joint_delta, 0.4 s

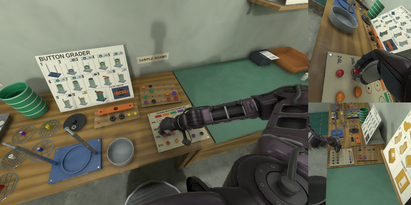R joints 73 73 -114 131 34 -31 35, 343 -167 27, 0 0 -100, 66 75 0, 13, tips 12 26 105, 20 52 105, 5 51 106, -9 35 50, -18 34 45. Torso joints 666. Base. Head -20 51. Camera 122 -29 581, 59 -21 -78, -34 -94 0

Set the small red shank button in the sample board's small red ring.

R492496502496491502506487t501503499i500499500m500498499r500500500l500500500 E501500
